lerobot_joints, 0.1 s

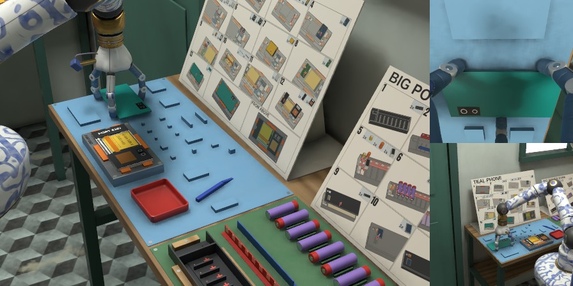R joints -142 -58 -112 107 -63 63 10, 504 73 17, 0 0 -100, 70 72 0, 108, tips 0 -62 147, 53 30 148, -55 32 147. Torso joints 479. Base. Camera -206 -1054 717, 57 62 -53, 73 -68 0
{"j1.pos": -142.3, "j2.pos": -58.3, "j3.pos": -112.2, "j4.pos": 107.1, "j5.pos": -62.7, "j6.pos": 62.6, "j7.pos": 10.3, "grip.pos": 76, "thumb_x.pos": 0.0, "thumb_y.pos": -61.9, "thumb_z.pos": 147.3, "index_x.pos": 53.1, "index_y.pos": 30.0, "index_z.pos": 147.5, "middle_x.pos": -54.6, "middle_y.pos": 31.5, "middle_z.pos": 147.2, "t1.pos": 479.4, "forward.pos": 0.0, "left.pos": 0.0, "turn_left.pos": 0.0}

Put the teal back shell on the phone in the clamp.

{"j1.pos": -142.3, "j2.pos": -58.3, "j3.pos": -112.2, "j4.pos": 107.1, "j5.pos": -62.7, "j6.pos": 62.6, "j7.pos": 10.3, "grip.pos": 63, "thumb_x.pos": 0.0, "thumb_y.pos": -52.9, "thumb_z.pos": 147.3, "index_x.pos": 42.1, "index_y.pos": 25.0, "index_z.pos": 147.5, "middle_x.pos": -41.6, "middle_y.pos": 24.5, "middle_z.pos": 147.2, "t1.pos": 479.4, "forward.pos": 0.0, "left.pos": 0.0, "turn_left.pos": 0.0}
